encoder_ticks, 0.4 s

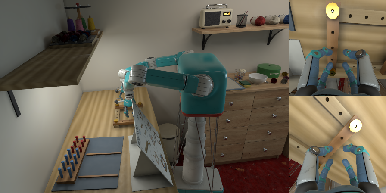R joints 72 36 -67 78 -101 88 -43, 527 -155 78, -1 1 -100, 12 -99 -1, 39, tips 0 -26 123, 27 0 123, 0 27 123, -27 0 123. L joints 104 27 -110 87 -71 56 40, 462 59 78, 1 0 -100, 86 -51 1, 40, tips 0 26 123, 27 0 123, 0 -27 123, -27 0 123. Torso joints 441. Base. Camera 212 1232 792, 11 -89 -44, -99 -10 -5
2870,2458,1290,2935,901,3044,1562,39,0,-26,123,27,0,123,0,27,123,-27,0,123,3228,2357,793,3041,1236,2690,2509,40,0,26,123,27,0,123,0,-27,123,-27,0,123,441,0,0,2048

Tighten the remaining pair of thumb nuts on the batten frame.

2909,2411,1261,2819,925,3023,1011,40,0,-26,123,26,0,123,0,26,123,-28,0,123,3291,2350,724,3119,1277,2616,3055,40,0,27,122,27,0,122,0,-26,123,-27,0,123,440,0,0,2048
